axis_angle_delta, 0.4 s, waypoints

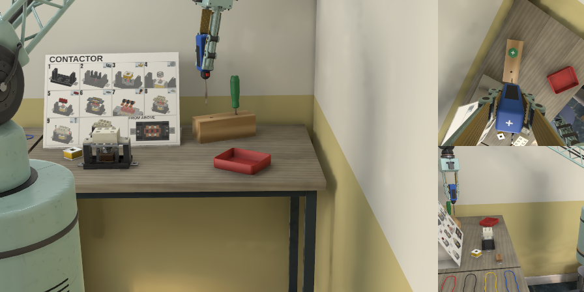R 338 -926 256, 8 14 -99, -90 44 -1, 41. Base. Camera -1022 542 637, 63 -71 -31, -75 -66 -2

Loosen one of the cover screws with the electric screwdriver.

position: 1.2 15.2 0.2; rotation: 0.85 0.28 0.44 1.1; gripper: 2.5
base: 0.0 0.0 0.0
